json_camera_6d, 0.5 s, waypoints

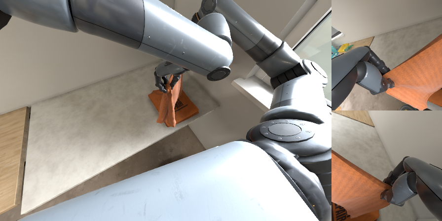R 64 -276 549, -2 53 85, -96 -26 14, 2, tips 14 31 124, 24 49 124, 6 51 125, -13 50 122. L 7 -100 439, 0 53 85, 95 26 -16, 3, tips 17 -32 124, 24 -51 125, 6 -52 125, -13 -49 121. Base. Head -18 58. Camera 730, 0 -53 -85
{"right": {"position": [0.064, -0.276, 0.549], "rotation": [-0.292, 0.807, -0.513, -0.956, -0.256, 0.141], "gripper": 0.002, "thumb": [0.014, 0.031, 0.124], "index": [0.024, 0.049, 0.124], "middle": [0.006, 0.051, 0.125], "ring": [-0.013, 0.050, 0.122]}, "left": {"position": [0.007, -0.100, 0.439], "rotation": [0.302, -0.806, 0.509, 0.953, 0.257, -0.159], "gripper": 0.003, "thumb": [0.017, -0.032, 0.124], "index": [0.024, -0.051, 0.125], "middle": [0.006, -0.052, 0.125], "ring": [-0.013, -0.049, 0.121]}, "base": [0.000, 0.000, 0.000], "head": [-0.315, 1.012]}

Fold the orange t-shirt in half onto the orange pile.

{"right": {"position": [0.063, -0.276, 0.548], "rotation": [-0.292, 0.808, -0.512, -0.956, -0.256, 0.142], "gripper": 0.000, "thumb": [0.022, 0.073, 0.102], "index": [0.022, 0.025, 0.111], "middle": [0.006, 0.038, 0.118], "ring": [-0.013, 0.048, 0.121]}, "left": {"position": [0.006, -0.099, 0.439], "rotation": [0.302, -0.807, 0.507, 0.953, 0.254, -0.164], "gripper": 0.000, "thumb": [0.023, -0.075, 0.102], "index": [0.022, -0.024, 0.111], "middle": [0.006, -0.040, 0.118], "ring": [-0.013, -0.048, 0.121]}, "base": [0.000, 0.000, -0.149], "head": [-0.314, 1.012]}
